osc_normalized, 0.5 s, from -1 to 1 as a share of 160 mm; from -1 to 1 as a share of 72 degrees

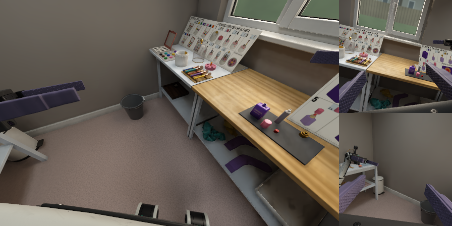R 380 -270 356, 26 96 -7, 95 -27 -12, 128. L 338 250 292, 63 -78 -7, -71 -61 36, 128. Base. Camera 149 10 444, 68 8 -73, 12 -99 0

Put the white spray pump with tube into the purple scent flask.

[-0.005, -0.005, 0.000, 0.000, 0.000, 0.000, -1.00, 0.000, -0.005, -0.001, 0.000, 0.000, 0.000, -1.00, 0.287, 0.001, 0.004]
